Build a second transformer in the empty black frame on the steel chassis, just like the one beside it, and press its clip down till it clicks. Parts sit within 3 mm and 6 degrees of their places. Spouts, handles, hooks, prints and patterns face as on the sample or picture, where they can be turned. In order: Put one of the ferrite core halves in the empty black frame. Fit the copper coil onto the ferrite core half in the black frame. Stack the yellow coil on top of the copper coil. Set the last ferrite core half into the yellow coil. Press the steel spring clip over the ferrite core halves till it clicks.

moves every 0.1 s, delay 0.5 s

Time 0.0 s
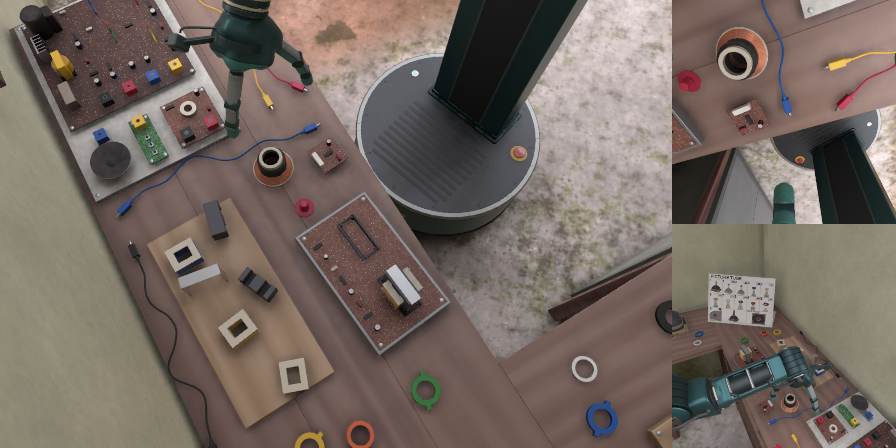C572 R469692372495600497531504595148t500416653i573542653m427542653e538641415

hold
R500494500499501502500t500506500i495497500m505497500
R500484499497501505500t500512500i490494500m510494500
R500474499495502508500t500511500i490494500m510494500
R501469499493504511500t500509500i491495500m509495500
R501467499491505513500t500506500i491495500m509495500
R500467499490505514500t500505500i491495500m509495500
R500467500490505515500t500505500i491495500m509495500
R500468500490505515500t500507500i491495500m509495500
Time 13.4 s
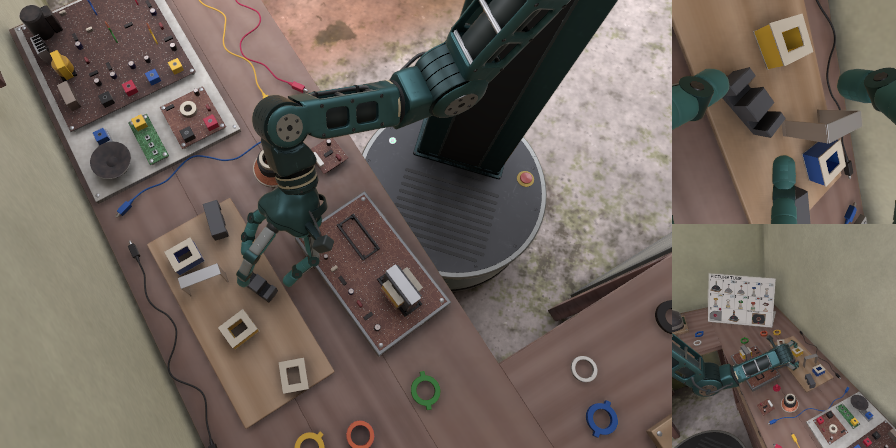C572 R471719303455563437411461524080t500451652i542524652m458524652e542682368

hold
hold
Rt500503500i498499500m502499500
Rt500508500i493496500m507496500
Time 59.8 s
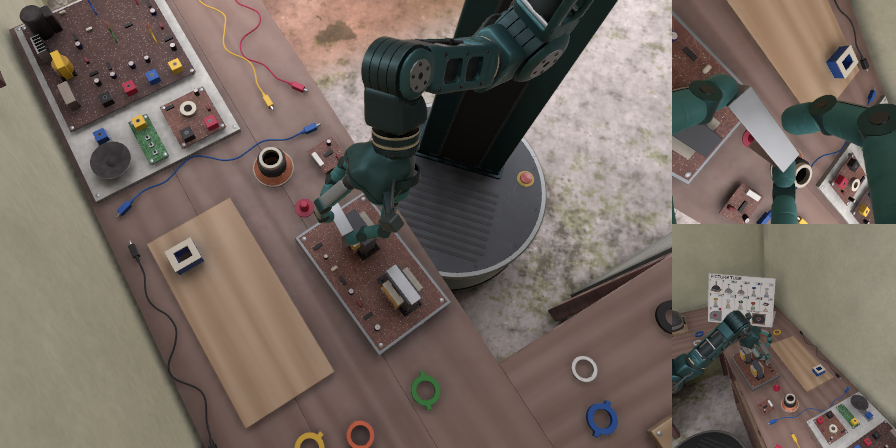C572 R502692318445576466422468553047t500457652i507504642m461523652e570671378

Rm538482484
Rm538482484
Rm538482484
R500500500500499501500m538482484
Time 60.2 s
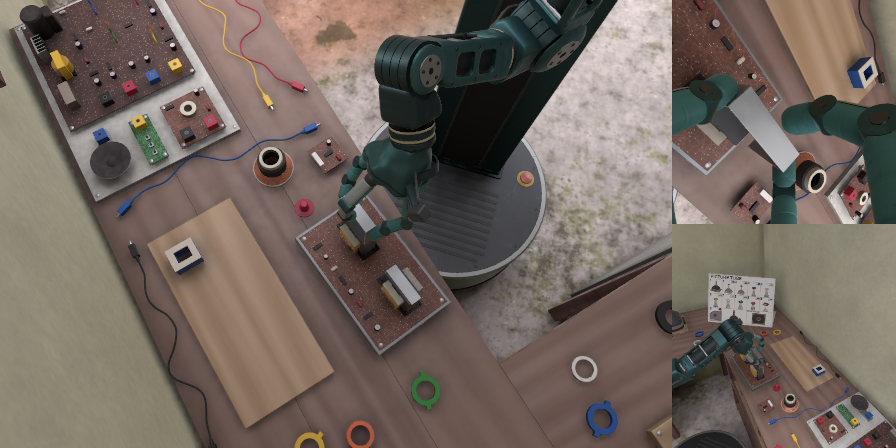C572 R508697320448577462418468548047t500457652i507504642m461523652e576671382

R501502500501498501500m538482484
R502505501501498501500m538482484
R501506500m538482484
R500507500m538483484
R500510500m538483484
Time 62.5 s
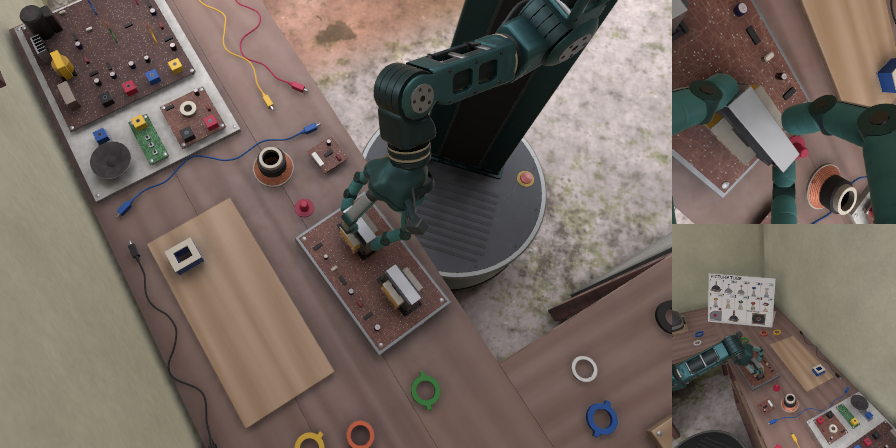C572 R508711320448576461417468547047t500457652i507504642m461522652e580671384

R498502502m539483484
R498502502m539483484
R499502501501500501500m539483484
R500502500502500501500m539483484
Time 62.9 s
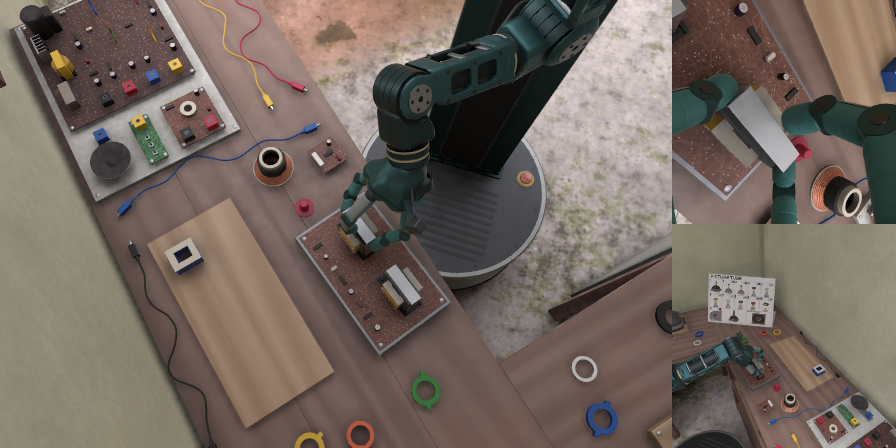C572 R508713320449576460417470547047t500457652i507504642m461522652e580671384

R501502499502500501500m539484484
R501503498502500501500m539484484
R501503499501500501500m539484484
Rm539484485
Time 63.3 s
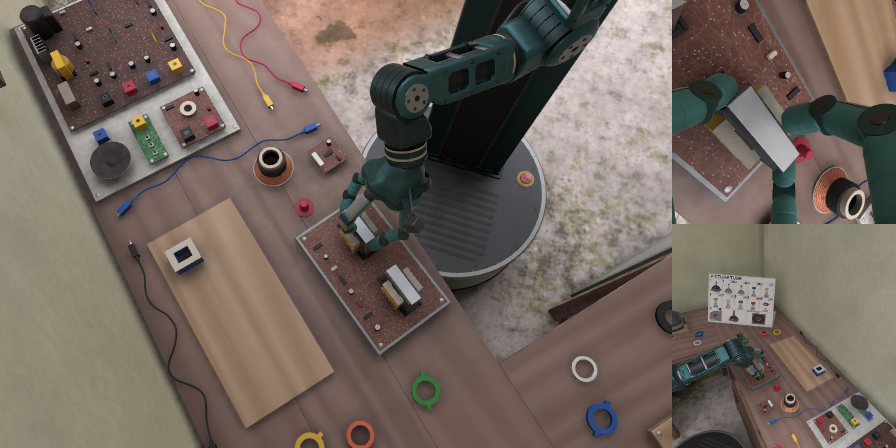C572 R508714320449576460417470547047t500457652i507504642m461522652e580671384

Rm539484485
Rm539484485
R500503500m539484485
R500505500m539484485
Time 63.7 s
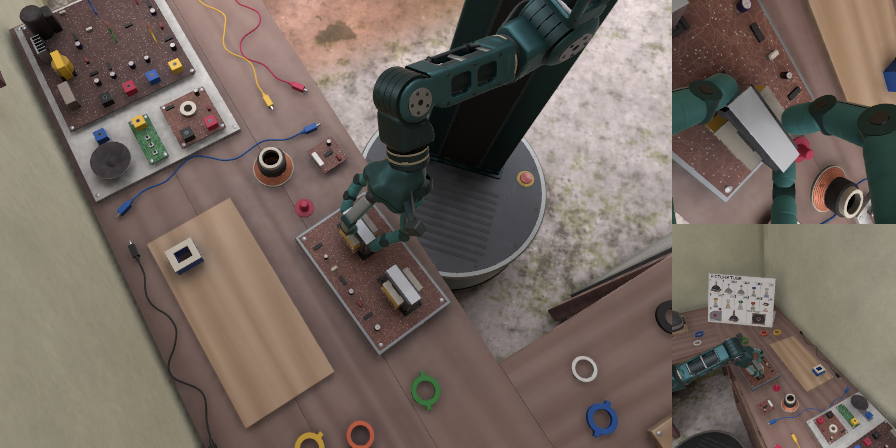C572 R508714320448576462418467547047t500457652i507504642m461522652e580671384

R500508500m539484485
R500510500m539484485
R500511500m539484485
hold
R500510500
hold
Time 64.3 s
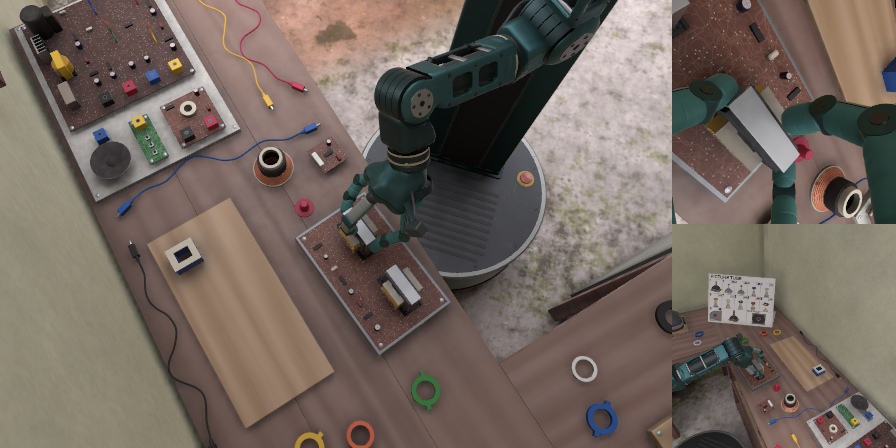C572 R508714320448576461418467547047t500457652i507504642m461522652e580671384

hold
R500507500
R500504500
R500501500
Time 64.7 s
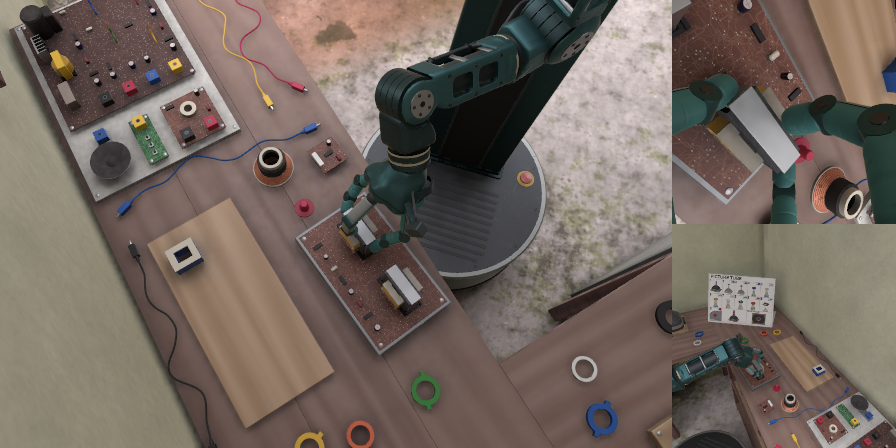C572 R508714320448576461418467547047t500457652i507504642m461522652e580671384

R500499500
R500498500
R500497500
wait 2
R500497500t500515497m519489495
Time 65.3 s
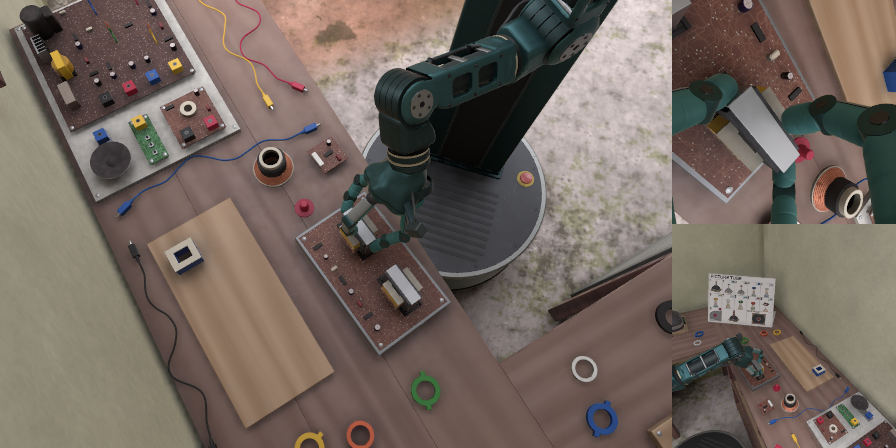C572 R508714320448577462418467546047t500457652i507504642m461522652e580671384

Rt500501500m501500500
R499496500t500499500i501501500m499500500
Rt500499500m499500500
Rt500499500i503502501m499500500
R501499500t500499500m499501500
R503495502t500492500i516509506m493504500
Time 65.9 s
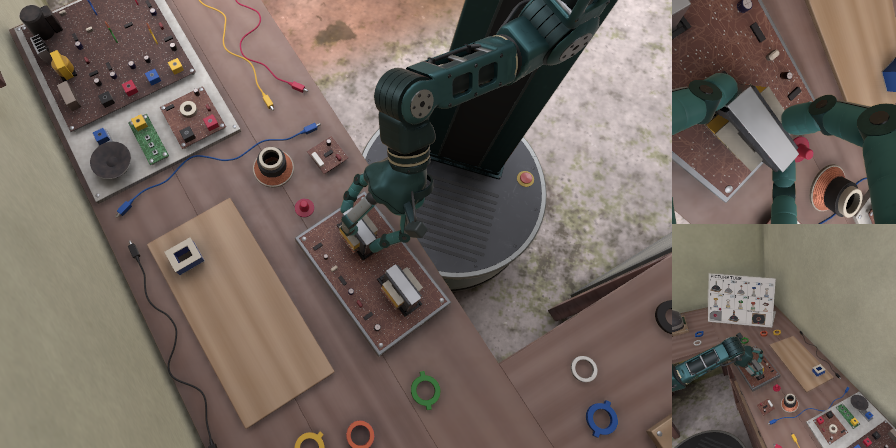C572 R508714320448576462418467547048t500456652i507504642m460523652e580671384

R507489505t500486500i529517508m489506500
R510480507t500490500i532519508m492505500
R512472509t500497500i524514504m497502500
R513466510t500503500i513508501m501499500
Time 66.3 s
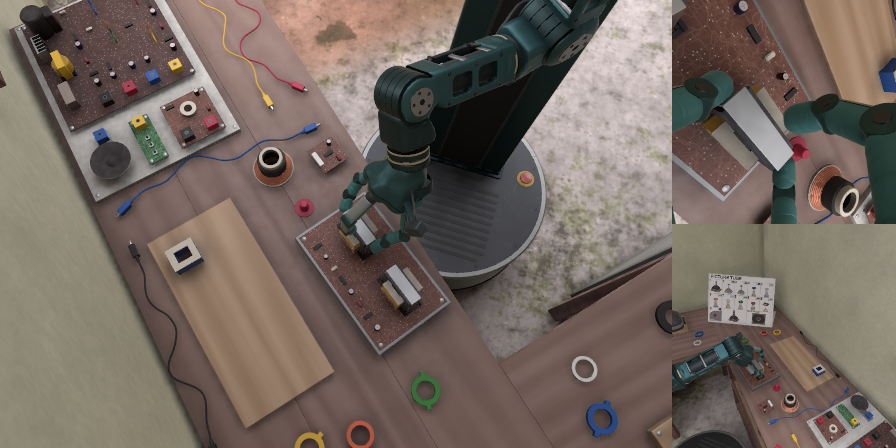C572 R508712320448576462418467547055t500453652i510506643m458524652e580671384

R514465510i506504500m503498500
R513468508
R510472507
R507478506i501501500
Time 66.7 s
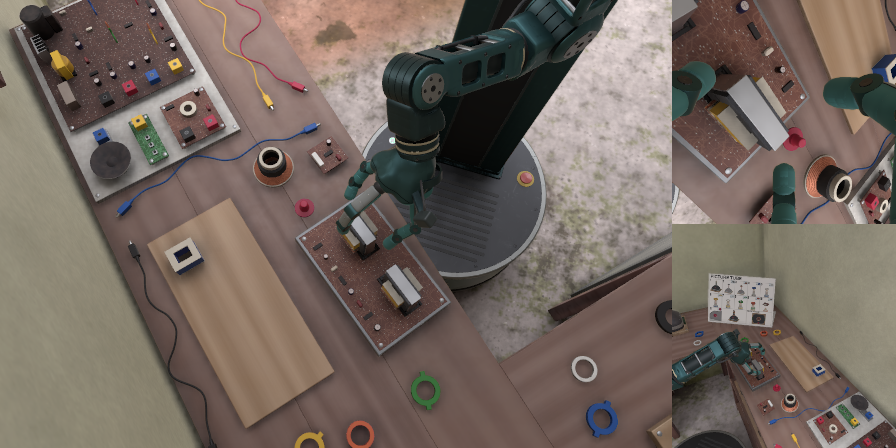C572 R512704323448576462418467546092t500442653i541523652m449529653e583670386

R505484504
R503491502
hold
hold
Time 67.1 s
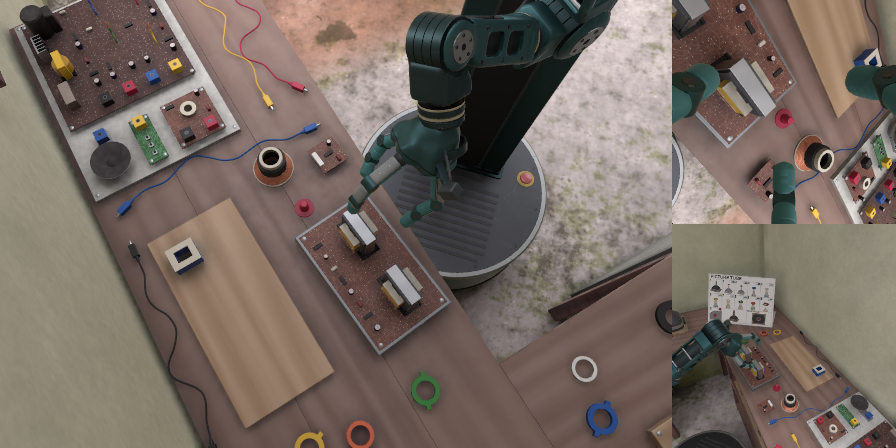C572 R518689327448576462418467547093t500445653i546527652m452528653e584670386

hold
hold
hold
hold
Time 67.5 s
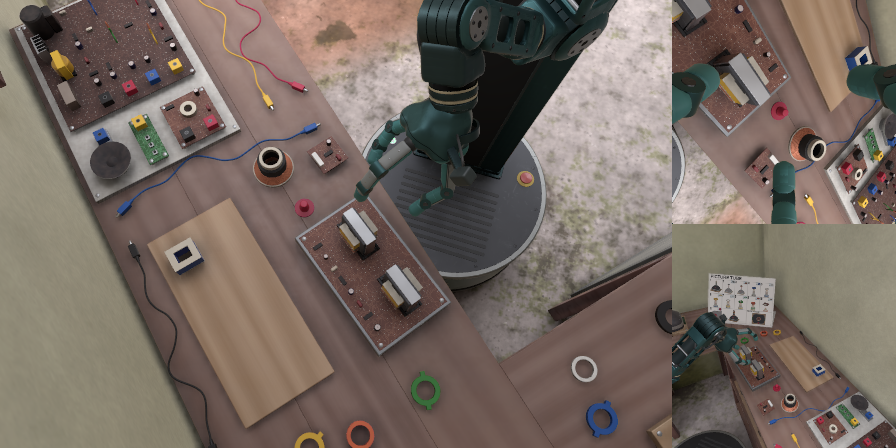C572 R519686328448576462418467547093t500445653i547527652m452528653e583670386

hold
hold
hold
hold
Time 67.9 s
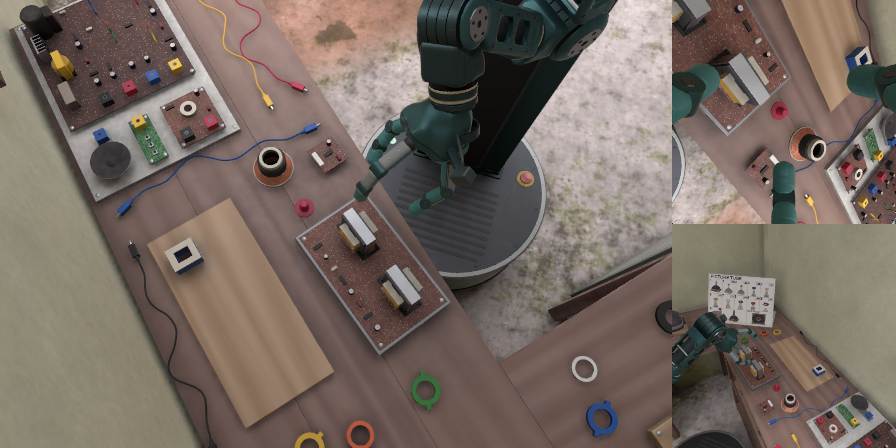C572 R519686328448576462418467547093t500445653i547527652m452528653e583670386

hold
hold
hold
hold
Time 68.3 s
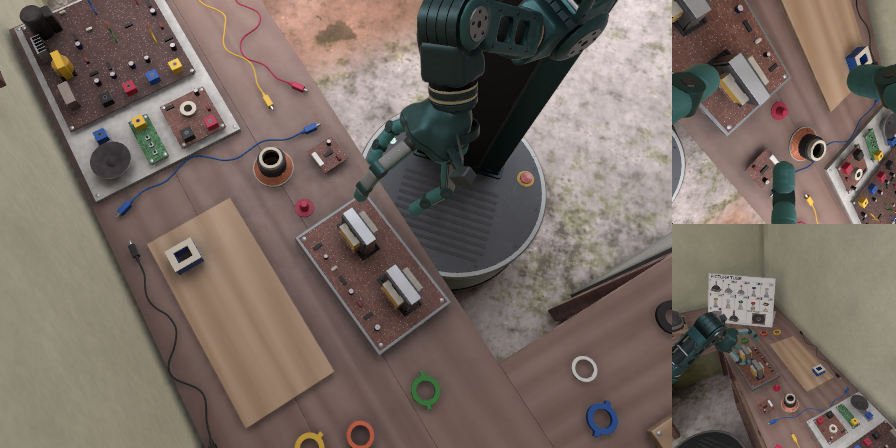C572 R519686328448576462418467547093t500445653i547527652m452528653e583670386

done
